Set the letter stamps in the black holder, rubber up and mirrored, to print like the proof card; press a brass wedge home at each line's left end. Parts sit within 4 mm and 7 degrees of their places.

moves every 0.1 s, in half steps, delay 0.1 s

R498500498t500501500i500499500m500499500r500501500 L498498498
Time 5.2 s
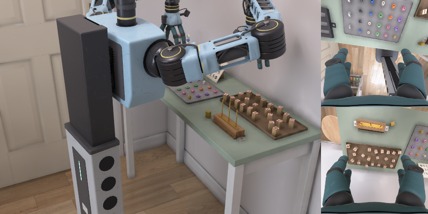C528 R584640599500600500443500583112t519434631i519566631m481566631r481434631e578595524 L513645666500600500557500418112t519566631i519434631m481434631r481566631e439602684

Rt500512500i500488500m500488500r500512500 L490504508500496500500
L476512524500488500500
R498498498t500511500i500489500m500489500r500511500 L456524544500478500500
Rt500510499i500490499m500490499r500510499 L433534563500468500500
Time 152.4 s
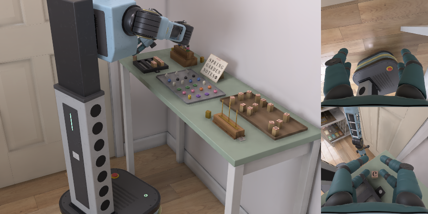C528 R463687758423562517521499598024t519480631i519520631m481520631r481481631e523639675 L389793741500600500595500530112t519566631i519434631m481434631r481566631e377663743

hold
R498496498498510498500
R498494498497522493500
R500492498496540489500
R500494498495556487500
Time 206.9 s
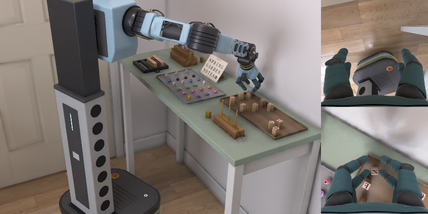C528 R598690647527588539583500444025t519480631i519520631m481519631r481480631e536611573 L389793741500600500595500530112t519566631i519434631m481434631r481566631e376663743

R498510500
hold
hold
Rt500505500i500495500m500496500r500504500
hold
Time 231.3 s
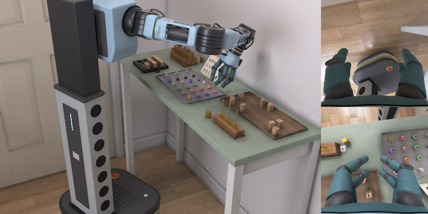C528 R563679633456588484464498593024t519480631i519520631m481520631r481480631e543615581 L389793741500600500595500530112t519566631i519434631m481434631r481566631e376663743

R588526396497454497500
R561538427497466497500
R536544457497480497500
R515534479498490498500
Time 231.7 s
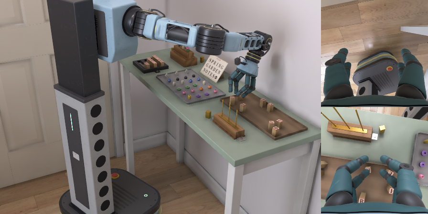C528 R579683615462588473440499580024t519480631i519520631m481520631r481480631e544616582 L389793741500600500595500530112t519566631i519434631m481434631r481566631e376663743

hold
hold
hold
hold
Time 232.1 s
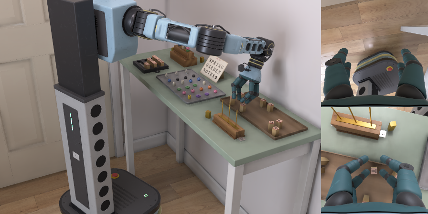C528 R581687612463588471436499577024t519480631i519520631m481520631r481480631e544616582 L389793741500600500595500530112t519566631i519434631m481434631r481566631e376663743

hold
hold
R498498502
hold
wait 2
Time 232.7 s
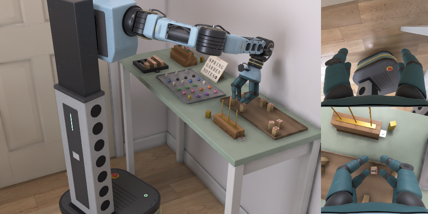C528 R581687612464588470436500577024t519480631i519520631m481520631r481480631e544616582 L389793741500600500595500530112t519566631i519434631m481434631r481566631e376663743

R498506500
R498512498498498500500
R498520498
R498524498
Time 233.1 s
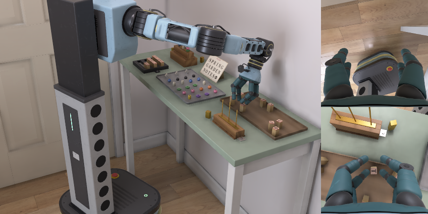C528 R581688612464588470436500577024t519480631i519520631m481520631r481480631e544617583 L389793741500600500595500530112t519566631i519434631m481434631r481566631e376663743

R497524497
R496518499
R498510500
hold
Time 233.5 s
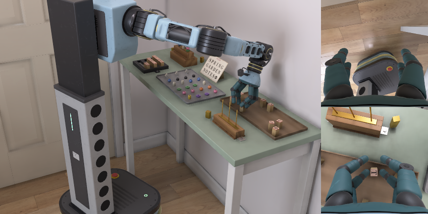C528 R581692612464588469436500577024t519480631i519520631m481520631r481480631e545618584 L389793741500600500595500530112t519566631i519434631m481434631r481566631e376663743

hold
Rt500505500i500495500m500496501r500505500
hold
Rm500496500r500504500
Rt500506498i500491497m500492497r500508497
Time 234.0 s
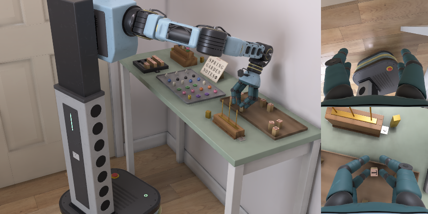C528 R581693612464588469436500577018t519483631i519517631m481517631r481483631e545618584 L389793741500600500595500530112t519566631i519434631m481434631r481566631e376663743

R498498500t500501500i500499500m500498500r500501500
R498490500
R498482500m500499500
R498468500r500501500
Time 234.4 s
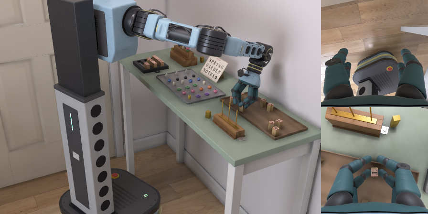C528 R581692612464588469436500577011t519486631i519513631m481516631r481484631e545618584 L389793741500600500595500530112t519566631i519434631m481434631r481566631e376663743

R498456500m500498499r500502500
R498452500
R498456500
R496470499
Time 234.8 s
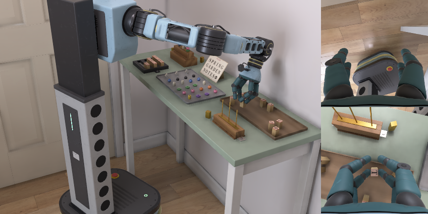C528 R582686612464588469436501577013t519485631i519515631m481516631r481484632e544616582 L389793741500600500595500530112t519566631i519434631m481434631r481566631e376663743

R498484500m500498500r500503499
hold
hold
Rm500497499r500503499
